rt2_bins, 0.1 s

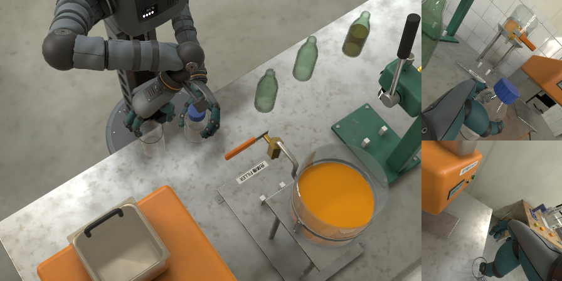R 384 -189 1095, 0 0 -100, -18 -98 0, 64, tips 15 7 124, 24 86 125, 6 86 125, -10 40 66, -21 39 59. L 361 -59 888, 49 -85 -21, -87 -50 0, 50, tips 16 -10 124, 20 -74 125, 4 -75 125, -13 -80 121, -28 -82 109. Camera 948 -432 2271, -35 25 -90, 57 82 1

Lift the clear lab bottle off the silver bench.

0 128 133 128 128 128 116 85 128 128 128 128 128 128 128 128 128 128 128 128 128 128 128 128 128 135 128 128 128 163 128 128 128 128 128 128 128 128 128 128 129 128 128 129 129
